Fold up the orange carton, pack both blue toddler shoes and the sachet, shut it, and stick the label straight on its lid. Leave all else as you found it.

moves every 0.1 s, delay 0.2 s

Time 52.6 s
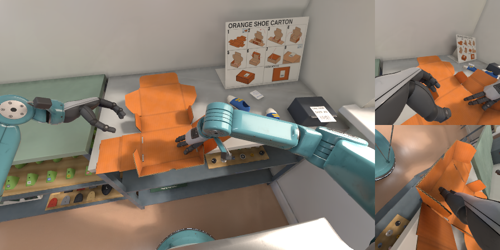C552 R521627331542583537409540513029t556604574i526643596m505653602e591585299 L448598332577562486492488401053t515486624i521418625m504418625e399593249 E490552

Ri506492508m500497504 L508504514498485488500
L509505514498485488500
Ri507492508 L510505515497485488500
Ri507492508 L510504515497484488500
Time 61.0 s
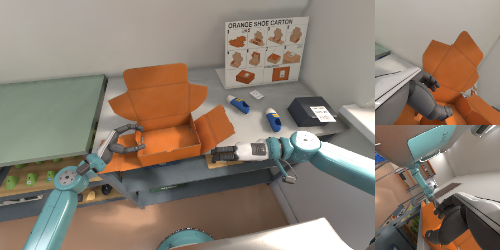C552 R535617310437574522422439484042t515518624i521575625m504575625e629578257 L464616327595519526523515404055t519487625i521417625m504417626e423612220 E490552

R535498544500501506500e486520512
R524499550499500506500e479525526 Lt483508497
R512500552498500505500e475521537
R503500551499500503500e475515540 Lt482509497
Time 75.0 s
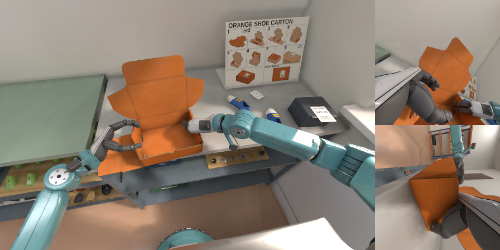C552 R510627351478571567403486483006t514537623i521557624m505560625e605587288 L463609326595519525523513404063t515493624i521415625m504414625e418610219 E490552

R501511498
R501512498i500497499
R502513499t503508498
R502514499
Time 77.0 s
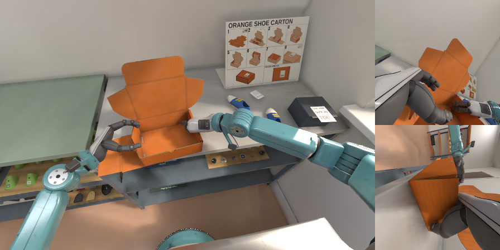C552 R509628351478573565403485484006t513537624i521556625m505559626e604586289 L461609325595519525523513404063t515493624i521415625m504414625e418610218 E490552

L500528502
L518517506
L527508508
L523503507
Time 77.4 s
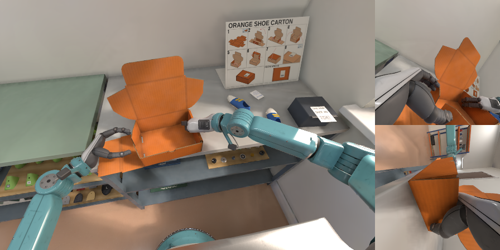C552 R509628351478573565403485483006t513537624i521556625m505559625e604586289 L453619324595519525523513404063t515493624i521415625m504414625e420611218 E490552

L505499501t500499501i500499500
L486493496
L480482494
L484473495
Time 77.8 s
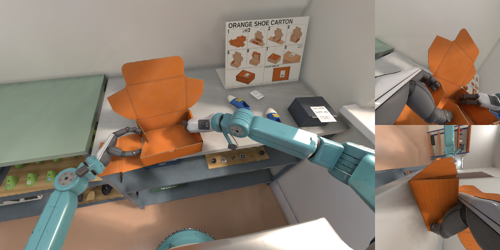C552 R509628351478573565403485483006t513537624i521556625m505559625e604586288 L460620327595519525523514404063t515492624i521415625m504414625e423612220 E490552

L490472497
L495476499
L499486500
hold
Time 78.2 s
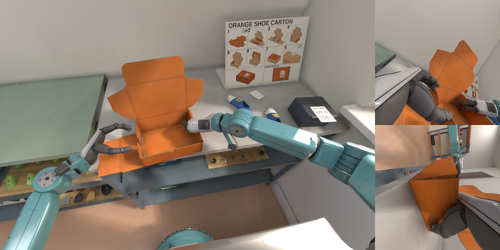C552 R509628351478573565403485483006t513537624i521556625m505559625e604586289 L454612325595519525523513404062t515492625i521414625m504414625e416609218 E490552

hold
L500500501
Rt501507498
R500500501500498498500t500504499i500498499m500498499 L498496497501501502500
R499497502498496495500t501500500i500500501m500499500 L496490491502503506500
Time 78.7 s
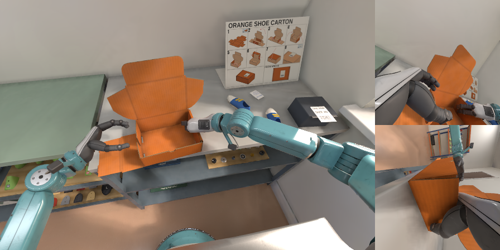C552 R509628351478573565403485484006t513537624i521556625m505559625e604586289 L453607325595519525523513404062t515492625i521414625m504414625e415609218 E490552

R498494504497494493500t500499500i500501500m500501500 L495489485504504511500
R497491504496493492500t500498500i500502500m500502500 L496495481505506514500
R498493502495495493500t500498500m500503500 L497499479506507516500
R498496500495498494500t500498500i500503500m500503500 L497500478506507517500
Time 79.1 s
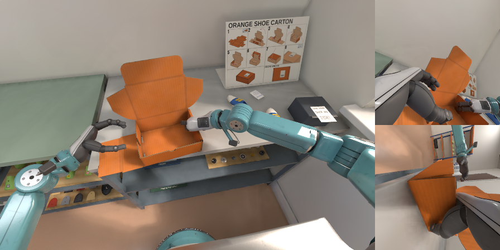C552 R509627352479576562403491479008t513535624i521557625m505559626e603583292 L452605321594526523519518403062t515492625i521414625m504414625e411606216 E490552

R497499498495499496500t501492500i500509500m500508500 L497501478506507517500
R497500498494500496500t502486500i500515500m500513499 L497501478506507517500
R498500498494500496500t502482500i500518500m500515499 L498501478506507517500
R498500499494500496500t501481500i500519500m500516500 L498501477506507517500
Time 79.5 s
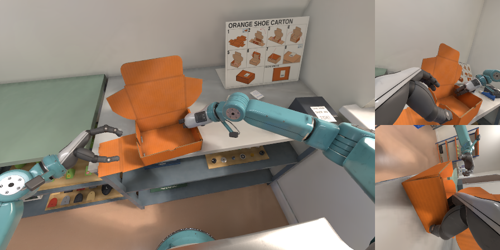C552 R508626352483582555403497475016t513532624i521561625m505564626e600579297 L451605312587546517503529404062t515492625i521414625m504414625e404602210 E490552

R497500498495500496500t501484500i500516500m499516500 L498501477506508516500
R497500498495500496500 L498501478506507516500
R497500499494500497500 L499502479506507516500
R497500498494500497500 L499503480507506517500
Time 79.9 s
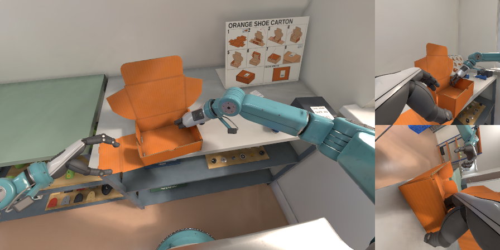C552 R507626351488587548403501475058t515511624i521584625m505583625e597578300 L449606302575565514486536408062t515492625i521414625m504414625e399596204 E490552

R497500498495500496500t500499500 L499507483509505516500
R498499498495500496500 L500510485511505515500
R498500498494500496500 L501513489512504513500
R498500499494500496500 L501516493514502512500
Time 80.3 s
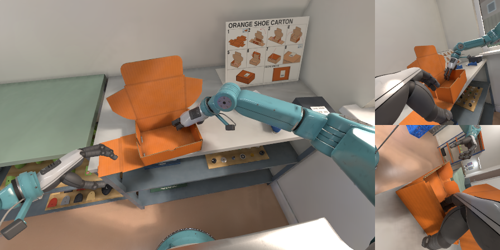C552 R506626350493591541403504475068t515505624i521588625m504589625e594577303 L448608294558580516469540414062t515492625i521414625m504414625e396591197 E490552

R497500499494500496500 L501520497515501511500
R497500498495500497500 L502521498516500510500
R497500498495500497500 L502522500516500509500
R498501498495500496500 L502522500517500510500
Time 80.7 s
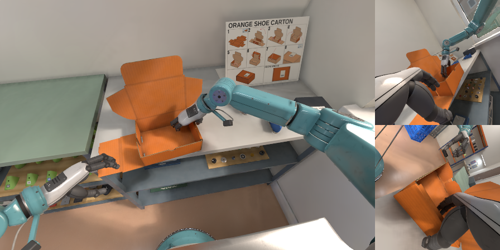C552 R506626349498594533404507474068t515505624i521588625m504589625e590576305 L448615291544584531457550424062t515492625i521414625m504414625e400591190 E490552

R497501498494500496500 L501523500517501510500
R497500498494500496500 L501523500517501510500
R497499499495499496500 L502523500517501510500
R498500499495499496500 L502522500517500510500
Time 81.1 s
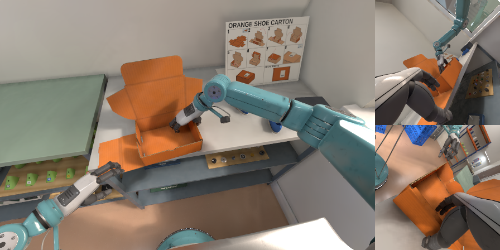C552 R505626347503597526404510473069t515505624i521588625m504589625e586575307 L448624292533580550450560438062t515492625i521414625m504414625e409593184 E490552

R499503499496500497500 L501523500517500510500
R500507500 L501524500516501510500
R501510500499500500500 L501523500517501510500
R502511501 L502523500517501510500e528511508
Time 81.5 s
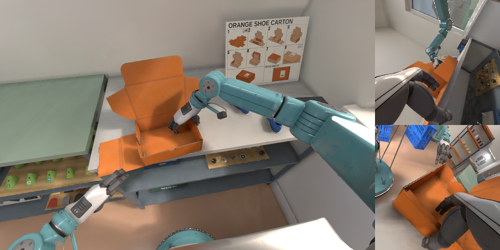C552 R504627347508598519405513472068t515505624i521588625m504589625e582573309 L448634293523569569441566454062t515492625i521414625m504414625e425600181 E490552

R502511501 L501523501517500510500e519509510
R502511501 L501524502516500510500
R503512501 L500519502512500508500
Ri500502501 L500509501506500505500
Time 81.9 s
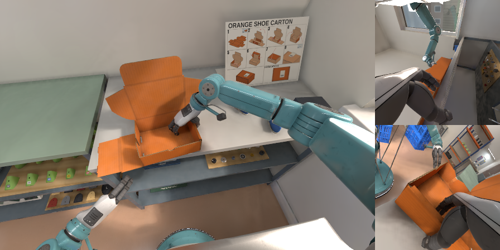C552 R504630347507598518405512471068t515505624i521587625m504589625e581575309 L449643293516553583432567471062t515492625i521414625m504414625e437605185 E490552

R503512501i500503501
hold
L500501501
Ri500504501 L500501503i500502500m500503500
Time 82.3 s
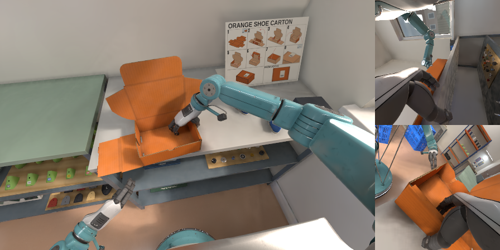C552 R504630347505598518405510471068t515505624i521587625m504589625e581575309 L449647294512544589427564478062t515492625i521414625m504414625e441607188 E490552

Ri500505501 L497500510t500494500i500508500m500508500
Rt501500501 L495498517t500490500i500510500m500510500
L493498521500499500500i500505500m500505500
Ri501506500 L493498521t500497500i500504500m500504500
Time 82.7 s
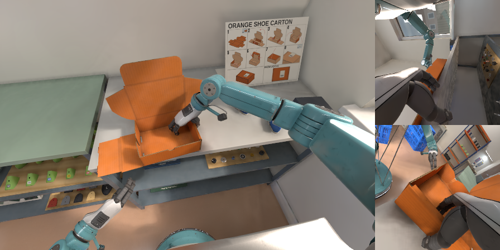C552 R504630347505598518405510471068t515505624i521586626m504589625e581575309 L448647295512544589426564478059t515491625i521417626m504417626e441608190 E490552

Ri500505499 L494492517t500501500i500501500m500501500
Rt500505500i500500499m500498501 L495484512t500497499i500505499m500503499
Rt500510500i500496500m500497500 L496477507t501490498i500507499m500504499
Rt500512500i500493501m500496500 L500473503t501488498i500508499e490495491
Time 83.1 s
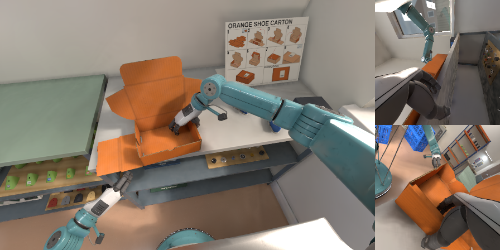C552 R504630347504598517405509471069t516504625i521587626m504589625e581575309 L446646302511544589427564478044t515483625i521423626m504424625e439610195 E490552

Rt500506500i501495501m500498500 L504473502500499499500t500501500i500498501m499497501e491494490
Rt500504499i501494500m500496500 L509474504m499494502e493495492
Rt499500499i501495500m500497500 L513476506498501499500t499507501m499493502e491497496
Rt499498500i501496500m500499500 L517478507496504499500m499493501
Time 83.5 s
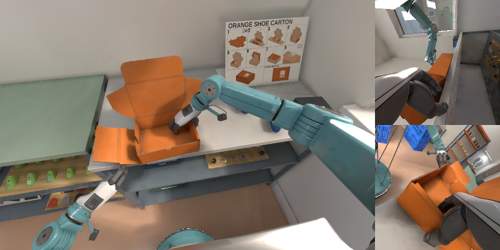C552 R504630347504598518405509471058t516513625i520587625m504585625e581575308 L446635304511544589427564477029t516475623i521430625m505430624e435608192 E490552

Rt499497500 L519482508493506498500
Rt500497500i502497501 L518488508492507497500m499495500
Ri502498501 L503498503498502499500
L488508495506495502500
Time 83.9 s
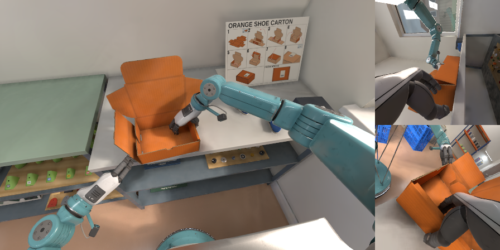C552 R504630347505598518405510472059t515511624i519587625m504583625e582575308 L452626307516549586427564477041t515481624i521426626m504424626e428607192 E490552

Rt500499500m500501500 L481515487508493502500m500499500
L482516482505495502500
Rt500499500 L486511479m501501500
L492504479m501502500
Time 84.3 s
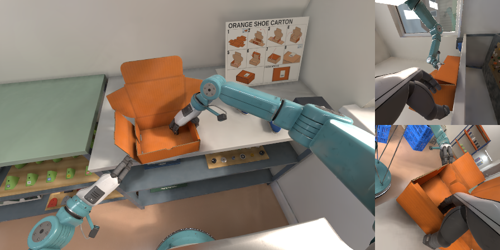C552 R504630347505598518405510472061t515509624i520587625m504584625e581575308 L450627305513546588427565477043t515482624i521425626m503422626e432607190 E490552

L497500487500500500500m501503500
L499500496m500502500
hold
hold
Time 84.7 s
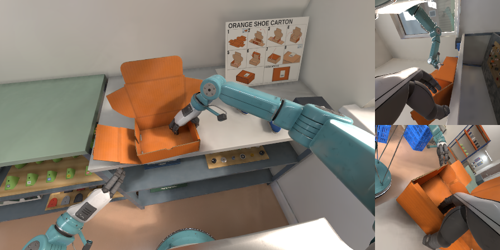C552 R504630347505598518405510472062t515509624i520587625m504584625e581575308 L446630297511544589427564477042t515482624i521425626m504424626e436604184 E490552

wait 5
L484495502497505496500e474497505
L469489503493511493500
Rt500497500i501501500m500504500 L459484504490514492500
Rt500501500i501497500m500499500 L459481505488514493500
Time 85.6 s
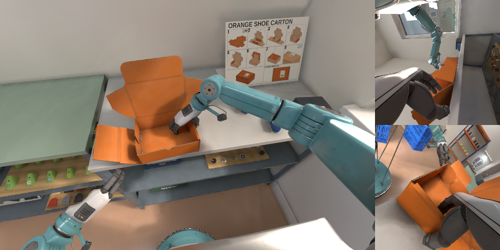C552 R504630347504598518405509472062t515509624i520588625m504584625e581575308 L444629297514545588428565478042t515482624i521425626m504424625e432604185 E490552

Rt500501500 L460479509487514494500
L463479514487514495500
L470485526488513495500e455484545
L478492539490511495500
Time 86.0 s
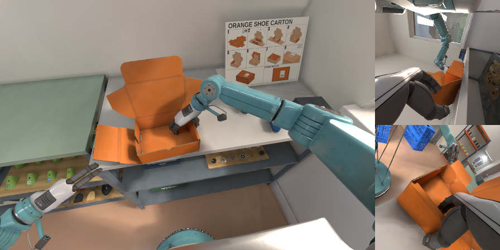C552 R504630347505598518405510472063t515508624i520587624m504585625e581575308 L428622298536556575431570481042t515482624i521425626m504424625e408598193 E490552

L486498546491509496500
L495501545493507497500
L510500535496504499500
L523497523498502501500
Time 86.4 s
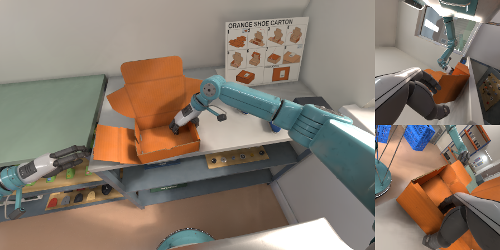C552 R504630347505598518405510472062t515508624i520587624m504584625e581575308 L419618311552563558433572482042t515482624i521425626m504424625e394594216 E490552

L527487516499500504500
L526478514499500505500e493493504
L528478514498500506500
L529478514498500506500
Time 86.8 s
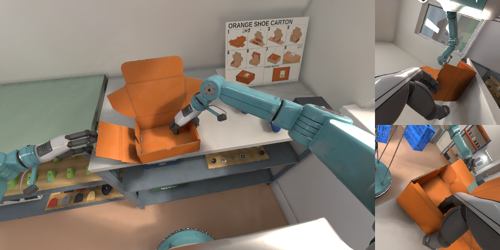C552 R504630348505598518405510472062t515508624i520587624m504584625e581576309 L425615322554566553432571482042t515482624i521425626m504425625e395595227 E490552

L531481514499500505500
L532484515499500505500
L532489515499500506500
L532494514498500507500
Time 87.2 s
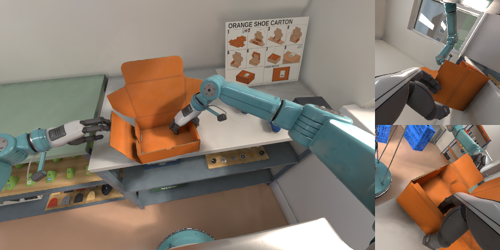C552 R504630347505598518405510472062t515508624i520587624m504584625e581575308 L437607328548571551426564480041t515482624i521425626m504425625e392592231 E490552

L530500511498500507500
L527505509498499508500
L525511507497500511500
L525516507496500513500
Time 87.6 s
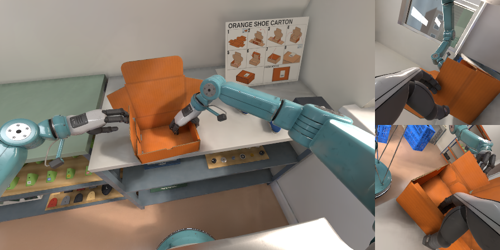C552 R504630347505598518405510472062t515508624i520587624m504584625e581575308 L450604333541577549420556479041t515482624i521426626m504425625e392590240 E490552

L521521506495500516500i501498500
L515523505495500518500
L508524503495500519500
L502526502495500518500
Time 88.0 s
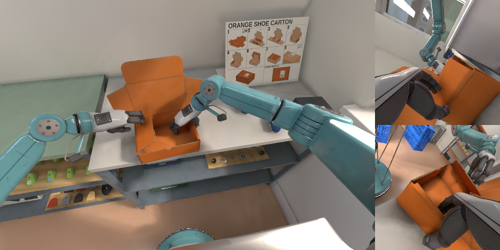C552 R504630347505598518405510472062t515508624i520587624m504584625e581575308 L460610335526585545411539476041t515482624i520426626m504425625e394589248 E490552

L497527504496500517500
L495526507496500515500
L492525509497500512500
L491522510498500509500
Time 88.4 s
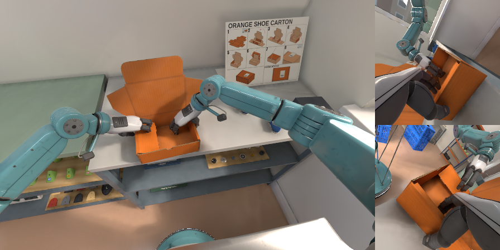C552 R504630347505598518405510472062t515508624i520587624m504584625e581575308 L461619336506591540405517474042t515482624i521424626m504425625e397588255 E490552

L493513507499500505500i500502499
hold
Li500503500
Li500503500m500501500
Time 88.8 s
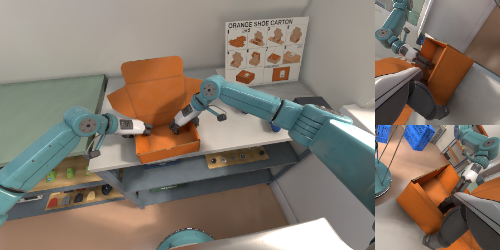C552 R504630347505598518405510472062t515508624i520587624m504584625e581575308 L457628339491593536403501474043t515482624i522423625m504424625e400589258 E490552

Li500504500
L499501501503499500500t500495500i499500500
L498500502510498501500t500490500i499499500
L497498503516497501500t501493499i499505499m500503499
L498497503518497501500t501486496i500513498m500507498
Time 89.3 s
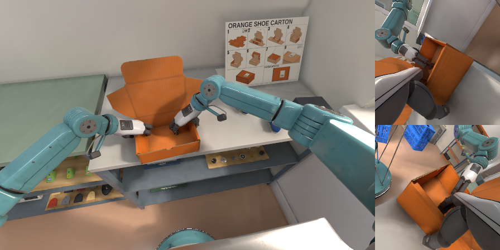C552 R504630347505598518405510472062t515508624i520587624m504584625e581575308 L457628339490591539404501474041t515479624i521423625m504424626e400589258 E490552

L498497503519497501500t502478492i500520496m500511497
L497498503519497501500t502478492i499519496m500510497
L497498502514497501500t502483494i499519495m500510498
L497498502508498501500t502484494i499520495m500510498
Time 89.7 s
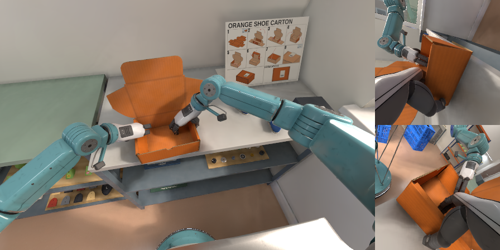C552 R504630347505598518405510472062t515508624i520587624m504584625e581575308 L456627341487578561405507471019t516464621i522429625m504430624e398592250 E490552

Lt502484494m501511498
Lt502482493i499519495m501511497
L498498503t501483494
Lt501487496i499512497m500508498
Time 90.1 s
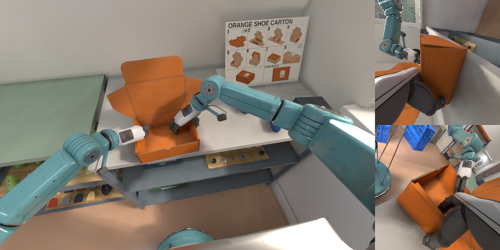C552 R504630347505598518405510472062t515508624i519587624m504584625e581575308 L456627341485572568405508470014t516462621i522433624m504433624e399595245 E490552

Lt500492498i499507499m500505499
Lt499497500i499502500m500502500
Lt498501500i499499500m500501499
L500499502500500499500t498502501i500498501m499500500
L500499502501500497500t498499500i500501500m500503500
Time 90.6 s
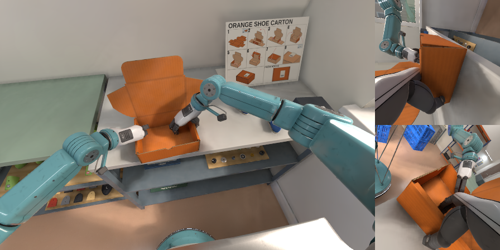C552 R504630347505598518405510472062t515508624i519587624m504584625e581575308 L456626341484572568405508469007t517460622i521439624m505437624e399595245 E490552

L500501501501500495500i500504499
L500504500501500496500t500497499i500504499
L499506500t501496499
L499507500
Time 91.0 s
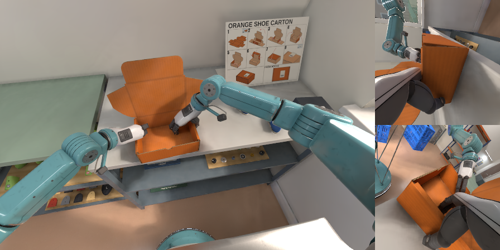C552 R504630347505598518405510472062t515508624i519587624m504584625e581575308 L456626342487571569406512470009t515462622i521439624m504438625e399595244 E490552

L500509500
L500510500499500500500
L500510500
L500511500t503496499
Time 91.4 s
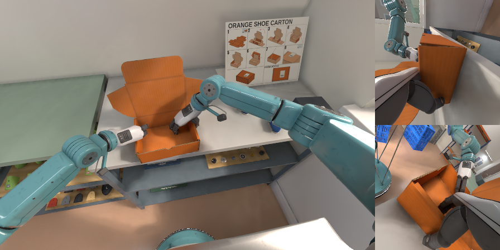C552 R504630348505598518405510472062t515508624i519587624m504584625e581576308 L456627342488571570406514470008t515461622i521440624m504438625e399595243 E490552

L500512500
L499514500
L499515500t502497499i500502499m500503499
L499516500
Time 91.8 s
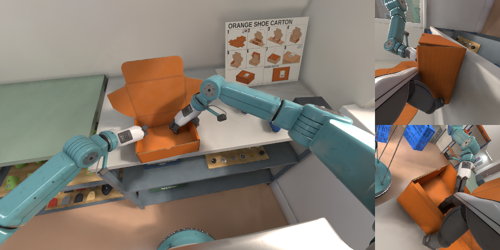C552 R504630348505598518405510472062t515508624i519587624m504584625e581576309 L456628342489571569406515470008t514462622i521440624m504438625e399595244 E490552

L499517500i500502500m500503499
L499518500
L498519500
L498521500
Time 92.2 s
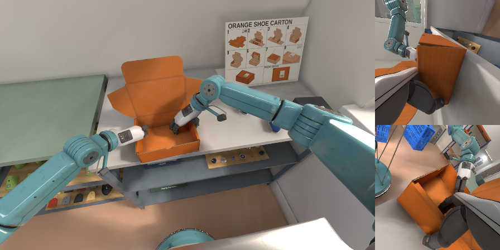C552 R504630348505598518405510472062t515508624i519587624m504584625e581576309 L456628342490572569406516469008t514463623i521441624m504439625e399595244 E490552

L498522500
L498523500
R500502502500500500500 L499502502500500500500
hold
